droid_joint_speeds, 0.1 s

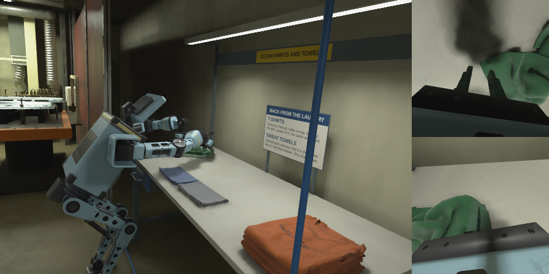R joints 122 -1 -65 41 -131 61 28, 820 -17 865, 68 18 -71, 24 -97 -1, 3. L joints 132 19 -82 73 -88 101 -21, 615 107 866, 1 0 -100, 97 26 1, 35. Torso joints 241. Base. Camera -326 -1834 1404, 50 84 -20, 86 -50 6

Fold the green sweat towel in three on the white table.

[0.00, 0.00, 0.00, -0.01, 0.00, 0.00, 0.00, 0.95, -0.05, -0.01, -0.02, -0.03, -0.03, -0.05, -0.08, 0.68, 0.000, 0.000, 0.000, 0.00]
